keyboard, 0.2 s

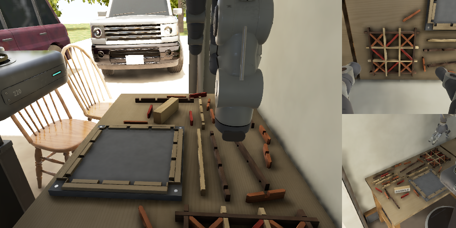R 52 61 214, 0 100 0, 12 0 99, 136, tips 0 -82 176, 30 122 160, 0 78 178, -30 122 160. Base. Camera 396, -1 44 90, 100 3 0

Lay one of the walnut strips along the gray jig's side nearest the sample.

> d4 f14 w16 e5 x16 thumb 0 6 1 middle 0 -9 1
